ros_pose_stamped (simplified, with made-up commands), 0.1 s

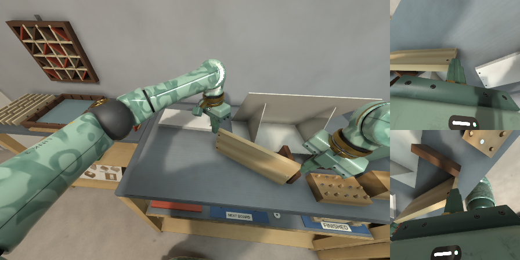R 405 -308 141, 8 15 -99, -76 -63 -16, 0. L 550 -41 140, -8 -14 -99, 75 65 -15, 0. Base. Head 5 46. Camera 166 6 527, 70 6 -72, 8 -100 0
right_pose: {position: {x: 0.4052, y: -0.3079, z: 0.1409}, orientation: {x: -0.904, y: 0.420, z: -0.006, w: 0.083}}
right_gripper: {position: 0.0000}
left_pose: {position: {x: 0.5503, y: -0.0415, z: 0.1402}, orientation: {x: -0.413, y: -0.907, z: 0.081, w: 0.005}}
left_gripper: {position: 0.0000}
base: {forward: 0.0000, left: 0.0000, turn_left: 0.000}
head: {pan: 0.081, tilt: 0.798}

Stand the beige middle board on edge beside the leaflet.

right_pose: {position: {x: 0.4037, y: -0.3083, z: 0.1343}, orientation: {x: -0.902, y: 0.423, z: -0.008, w: 0.089}}
left_pose: {position: {x: 0.5486, y: -0.0487, z: 0.1335}, orientation: {x: -0.416, y: -0.905, z: 0.089, w: 0.004}}
left_gripper: {position: 0.0005}
base: {forward: 0.0000, left: 0.0002, turn_left: 0.000}
